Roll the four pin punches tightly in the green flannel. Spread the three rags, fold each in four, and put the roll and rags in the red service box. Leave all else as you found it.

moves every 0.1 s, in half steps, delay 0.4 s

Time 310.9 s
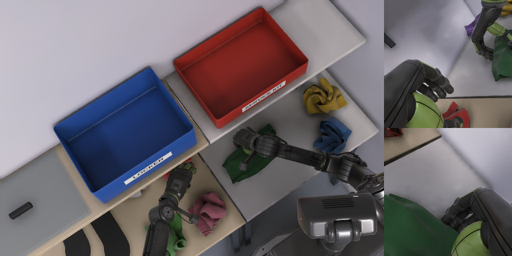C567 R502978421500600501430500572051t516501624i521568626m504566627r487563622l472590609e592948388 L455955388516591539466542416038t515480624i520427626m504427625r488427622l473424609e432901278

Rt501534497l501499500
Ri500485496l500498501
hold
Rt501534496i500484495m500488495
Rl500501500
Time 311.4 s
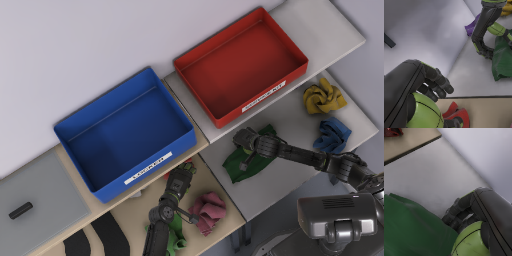C567 R502978421500600500430500572050t516501624i521566625m504565626r487562622l472589609e592948388 L455955388516591539466542416038t515480624i520427626m504427625r488427622l473424609e432901278

Rt501532497m500488496r500497499
Rt500526499i499487497m500490497
Rt500519500i499490498m501492498r500499500l500502499
Rt499513500i499493498m501493498r499500500
R503508499499500502500t500511500i500495498m501494498
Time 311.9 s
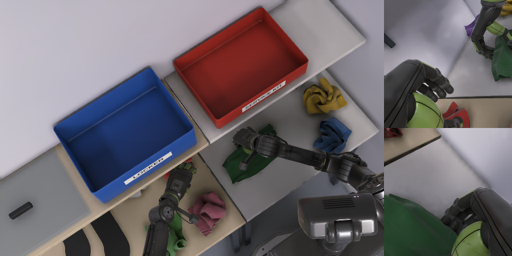C567 R502978421500600500431500572047t516503624i522566625m504564626r488560621l472588610e592947388 L455955388516591539466542416038t515480624i520427626m504427625r488427622l473424609e432901278

hold
R504506497i500495499
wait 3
R504504497
R504502497
R502500497
R502498497
R504496497
R504494497
R501494498m500495499
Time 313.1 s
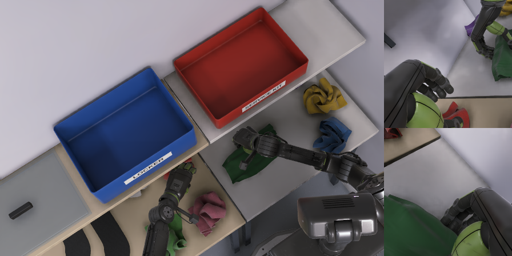C567 R502978421500600500431500572047t516502624i521565625m504563626r487559621l472586610e592947388 L455955388516591539466542416038t515480624i520427626m504427625r488427622l473424609e432901278

R501494498t500512500i499494499m500494499
R503496499t500513500i500495499
R503494499t500515500i500494499m500492498
R502494501t500516499i500493498m500491497
R502494501t500517499i499493498m500491497
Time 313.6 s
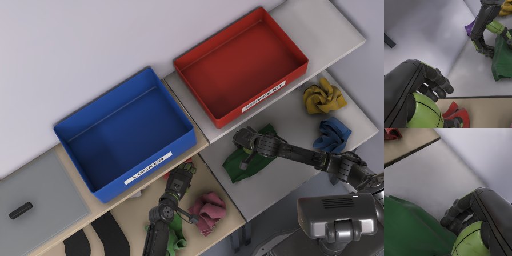C567 R502977421500600500431500572043t516504624i521563625m504562626r487559621l472587610e592947389 L455955388516591539466542416038t515480624i520427626m504427625r488427622l473424609e432901278

Rt500517498i499493498m500491497
R503498499t501514498i500493499m500491498r500499500
Rt501511498i500493499m500493499
Rt501510498i500493499m500494499
Rt500509498i500492499m501493499
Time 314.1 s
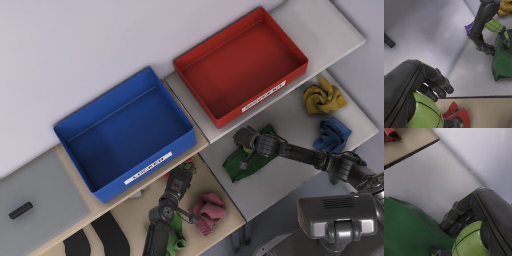C567 R502975421500600500431500572021t515519624i520554623m504555624r487559621l472587610e592947389 L455955388516591539466542416038t515480624i520427626m504427625r488427622l473424609e432901278

Rt500509498i499492498m501494499r500499500
Rt500511497i499491497l500503499
Rt501513496i499490496
Rt501515495i499489495m500497498r500498500
R503496499t501517495i498488495m500496498
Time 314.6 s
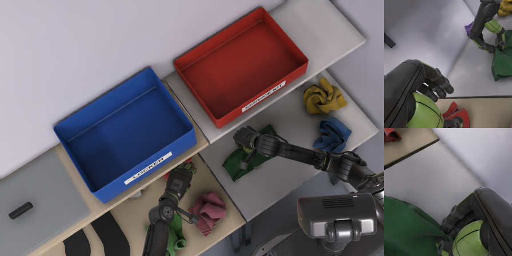C567 R502975421499600500431500572000t516531622i521547623m504545623r487558621l472587610e592947389 L455955388516591539466542416038t515480624i520427626m504427625r488427622l473424609e432901278

R503494499t501519494
R503492499t501520493r500498499
R501492498t502521493i496488494l500502499
R500490500t502522492i497487493m501495497r500498499
R502490501t502523491i497486493
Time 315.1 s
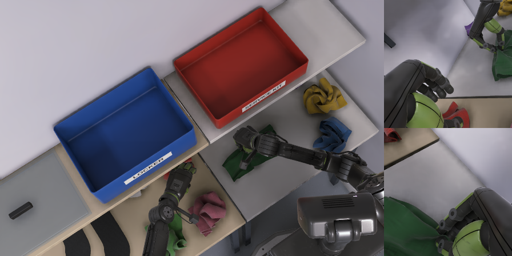C567 R502975421500600500431500572000t516532623i523545624m504544624r487557621l472587610e592947389 L455955388516591539466542416038t515480624i520427626m504427625r488427622l473424609e432901278

R503490499t502524490m500494496
R503490499t503525490i497484492
R503490499t503526489i498483491r500499500
R503490499t503527488m498493496
R503490499
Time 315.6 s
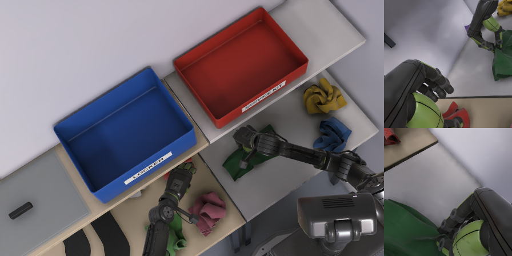C567 R502973421500600500431500572000t516533623i521546624m507545624r488554620l473585610e592947389 L455955388516591539466542416038t515480624i520427626m504427625r488427622l473424609e432901278

R503490499t503527488r500499500
R501492498
hold
R503494499r500499500
hold
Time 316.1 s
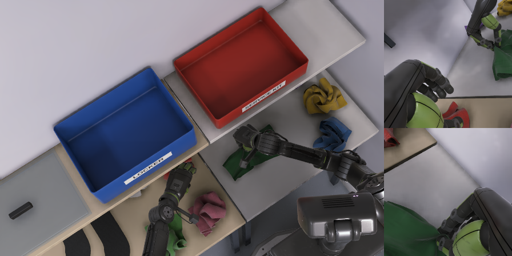C567 R502972421500600500431500572000t516534623i521546624m507545625r488554620l473585610e591946390 L455955388516591539466542416038t515480624i520427626m504427625r488427622l473424609e432901278

hold
Rr500499500
hold
Rr500499500
Rr500499500
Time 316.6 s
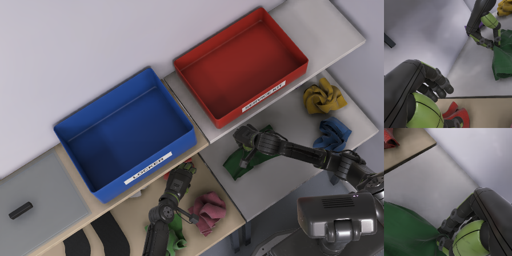C567 R502971421499600500431500572000t516534623i521546624m507545625r488553620l473585610e591946390 L455955388516591539466542416038t515480624i520427626m504427625r488427622l473424609e432901278

R503492499
R503490499r500499500
R500488500r500499500
R500488500
R503488499r500498500
R503490499
R503490499
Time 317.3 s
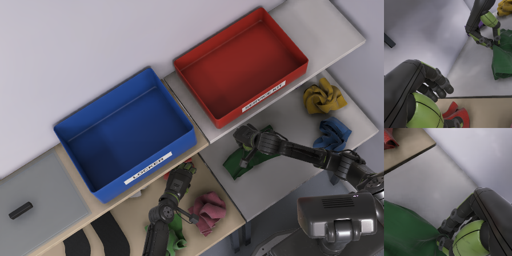C567 R502970421500600500431500572000t516534623i521546624m507545625r488552620l473585610e591946390 L455955388516591539466542416038t515480624i520427626m504427625r488427622l473424609e432901278

Rr500498499
hold
hold
hold
R503492499
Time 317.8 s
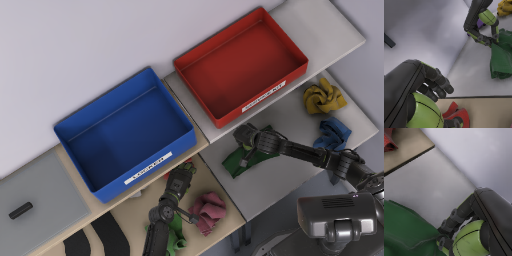C567 R502968421499600500431500572000t516534623i521546624m507545625r488550620l472586610e591946391 L455955388516591539466542416038t515480624i520427626m504427625r488427622l473424609e432901278

R503488499
R503488499
R503490499
R503490499
R501490498
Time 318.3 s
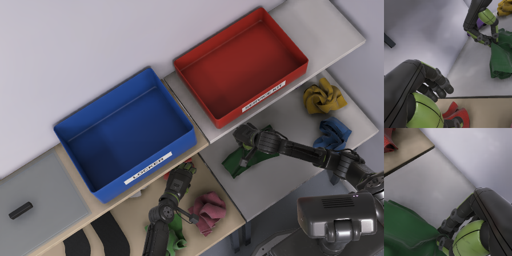C567 R502968421499600500431499572000t516534623i521546624m507545625r488548620l472586610e591946391 L455955388516591539466542416038t515480624i520427626m504427625r488427622l473424609e432901278

R501490498m498492495
R503490499
R502488501
R502488501
R503488499t503527488
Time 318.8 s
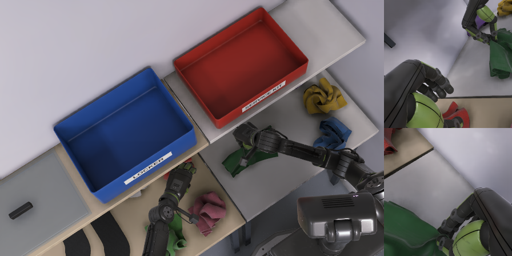C567 R502966421499600500431500572000t516534623i521546624m507545625r488548620l472586610e590945391 L455955388516591539466542416038t515480624i520427626m504427625r488427622l473424609e432901278

R503488499
R503490499
R503492499
hold
R503494499
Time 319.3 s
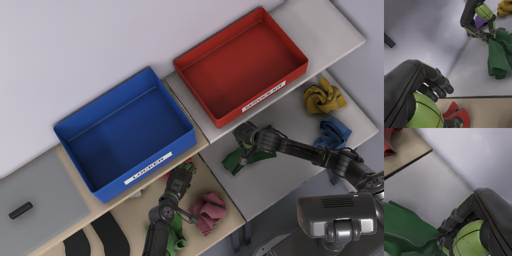C567 R502964421500600500431500572000t516534623i521547624m504544624r488548620l472587610e589945392 L455955388516591539466542416038t515480624i520427626m504427625r488427622l473424609e432901278

hold
hold
hold
R503490499502500501500
R503482499
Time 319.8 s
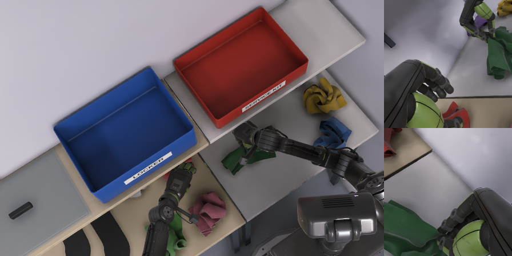C567 R502963421499600500431500572000t516534623i521547624m504544624r488548619l472587610e589945392 L455955388516591539466542416038t515480624i520427626m504427625r488427622l473424609e432901278

R504476497503502502500
R504470497504502505500
R505468496504502505500
R506470497505502503500
R507474495505502503500
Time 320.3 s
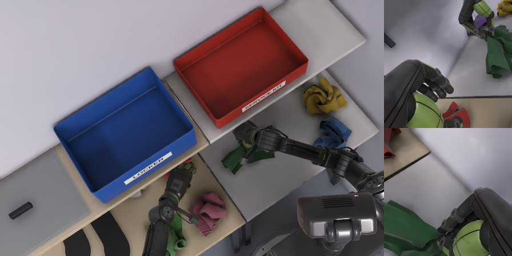C567 R502962421499600501431498572000t516534623i521547624m504544624r488548619l472587610e589945392 L455955388516591539466542416038t515480624i520427626m504427625r488427622l473424609e432901278

R508476491506502506500
R511480485508502507500
R514484483509504508500
R515488481509504508500
R514488478509504508500
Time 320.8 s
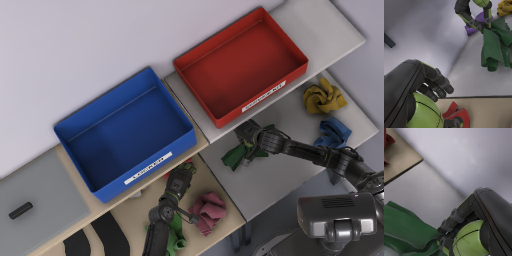C567 R503956420496600506432493573000t516534623i521547624m504544624r488548619l472587610e589944393 L455955388516591539466542416038t515480624i520427626m504427625r488427622l473424609e432901278

R514488478509504509500
R515488481509502509500
R513490485508502507500
R510490487504502505500
hold
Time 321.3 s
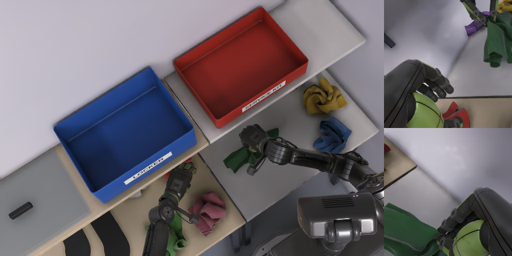C567 R505952416489598514435482574000t516534623i521547624m504544624r488548619l472587610e593947389 L455955388516591539466542416038t515480624i520427626m504427625r488427622l473424609e432901278

hold
R503496499
hold
hold
hold
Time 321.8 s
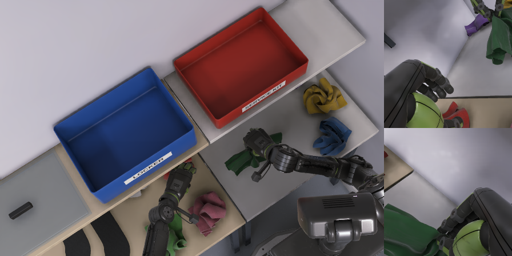C567 R507951412483597520438474574000t516534623i521547624m504544624r488548619l472587610e597949387 L455955388516591539466542416038t515480624i520427626m504427625r488427622l473424609e432901278

hold
hold
hold
R503496499502500501500
hold
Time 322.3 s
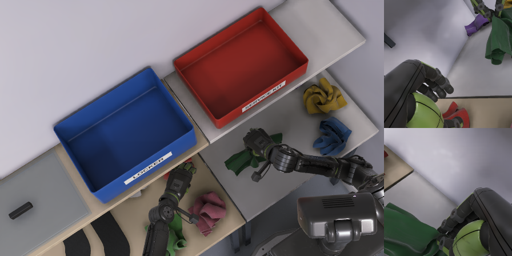C567 R507951412484597519438475574000t516534623i521547624m504544624r488548619l472587610e597949386 L455955388516591539466542416038t515480624i520427626m504427625r488427622l473424609e432901278

hold
hold
R505500496498500499500
R507506495496500495500
R509514491494500494500
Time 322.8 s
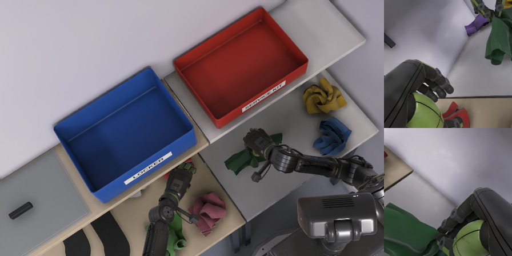C567 R507951413483597520438474574000t516534623i521547624m504544624r488548619l472587610e597949386 L455955388516591539466542416038t515480624i520427626m504427625r488427622l473424609e432901278

R508518491492500493500e504500500
R507520492492500493500e501498503
R504518497492500493500
R501520503492500493500
R496518507492500493500
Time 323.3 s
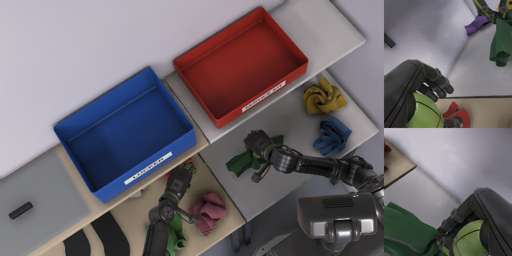C567 R509954411486598517437478575000t516534623i521547624m504544624r488548619l472587610e598949386 L455955388516591539466542416038t515480624i520427626m504427625r488427622l473424609e432901278

R495518509491500495500
R497518510491500495500
R497518510492500493500
R494516510492500493500
R493514512492500493500
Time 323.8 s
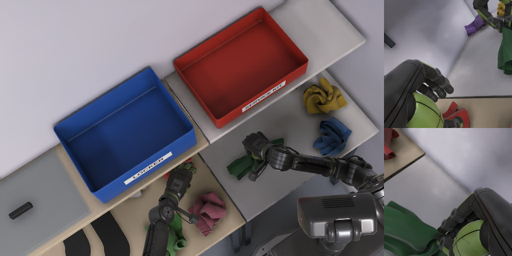C567 R508961411493599509436488576000t516534623i521547624m504544624r488548619l472587610e597949386 L455955388516591539466542416038t515480624i520427626m504427625r488427622l473424609e432901278

R495512513492500493500
R496512511492500493500
R493510512492500493500
R492506514492500493500
R494506515492500493500
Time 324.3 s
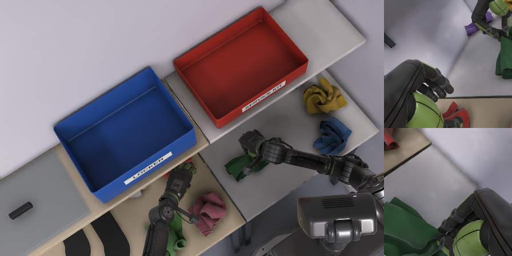C567 R507966414498600502436497577000t516534623i521547624m504544624r488548619l472587610e593948387 L455955388516591539466542416038t515480624i520427626m504427625r488427622l473424609e432901278

R494504515492500493500e482486520
R492504514491500495500e485482523
R491504516492500493500e485480523
R492506514492500493500e483478522
R493506512491500492500
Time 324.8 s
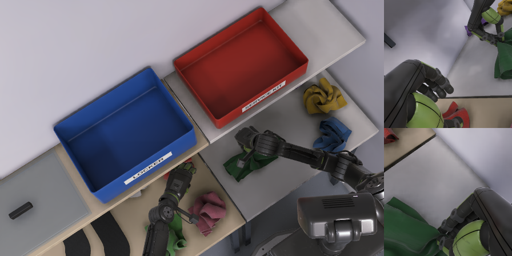C567 R504969417505600495436508576000t516534623i521547624m504544624r488548619l472587610e588946389 L455955388516591539466542416038t515480624i520427626m504427625r488427622l473424609e432901278

R494506515491500492500
R494506515492500493500
R495508513492502493500
R493508512491500495500
R494510510490500494500
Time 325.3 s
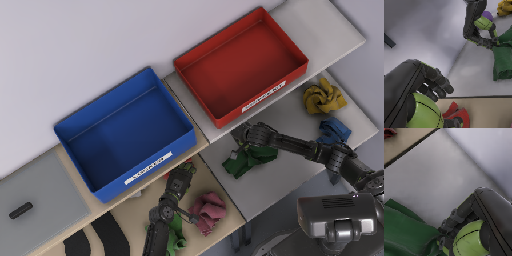C567 R502971421513598485437520575000t516534623i521547624m504544624r488548619l472587610e584941395 L455955388516591539466542416038t515480624i520427626m504427625r488427622l473424609e432901278

R496510511491500492500
R494512510491500492500
R494512510491500492500
R497512510492500493500
R499510506494500494500
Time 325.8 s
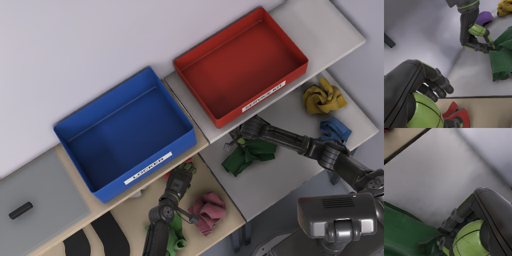C567 R500974425520595477439530573000t516534623i521547624m504544624r488548619l472587610e578938397 L455955388516591539466542416038t515480624i520427626m504427625r488427622l473424609e432901278

R501508503494500494500
hold
hold
hold
hold
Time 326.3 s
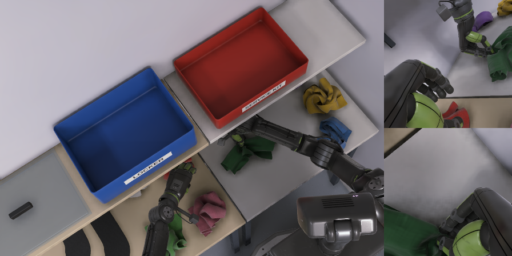C567 R498978427526591469441540570000t516534623i521547624m504544624r488548619l472587610e572934398 L455955388516591539466542416038t515480624i520427626m504427625r488427622l473424609e432901278

hold
R502498501
R502496501t502521492i499488494m501498498r500503501l500501500
R500494500t501507498i500504500m500511501r499511502l501490501
R500494500501500503500t500494502i501516502m500518502r499514502l501484500
R502494501t501490502i502519501m499522502r499516502l501488500
Rt500488502i502518499m500515500r500510500l499495499
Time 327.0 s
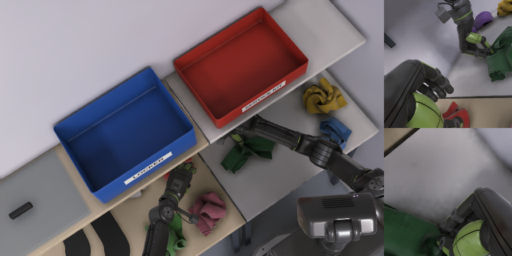C567 R498978427527591468442541570000t516534623i521547624m504544624r488548619l472587610e571933398 L455955388516591539466542416038t515480624i520427626m504427625r488427622l473424609e432901278

R503494499t500494501i501508500l499499500
Rt500499500i501504500m500501500r501502500l500497499
Ri500500501
Ri500499500r500501500
hold
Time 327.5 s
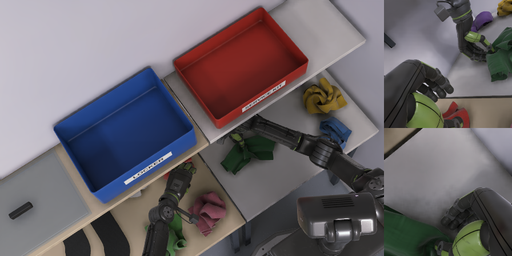C567 R498977427526591469441541570023t515527624i521565625m504566626r487566622l472573610e571933398 L455955388516591539466542416038t515480624i520427626m504427625r488427622l473424609e432901278

hold
R502490501502500501500t500497500i500502500m500503500r500503500l500502500
R501484503503500504500
R500476504504500505500r500502500
R500472504505500503500
R505466507506500506500
R514462512509498508500
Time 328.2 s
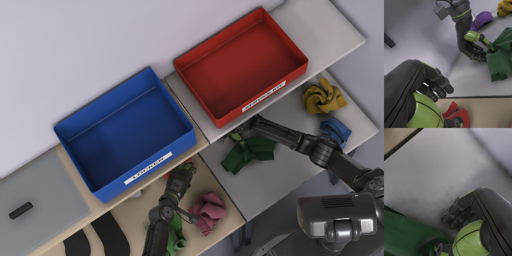C567 R498976428526592469441540570028t515525624i521568626m504568626r487569621l472571609e571933399 L455955388516591539466542416038t515480624i520427626m504427625r488427622l473424609e432901278

R526458515511496509500e538498521
R537458516512496511500e551498524
R549460518514494512500
R560464520515494513500
R569472520514494512500
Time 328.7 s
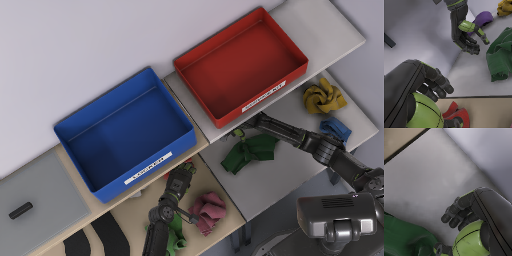C567 R499968430521595476438531572031t515523624i521570626m504570626r487570621l472572609e574933400 L455955388516591539466543416038t515480624i520427626m504427625r488427622l473424609e432901278

R574480519512492511500
R578488516510492510500
R579494514509494509500
R582496514507494508500
R580496513507494508500
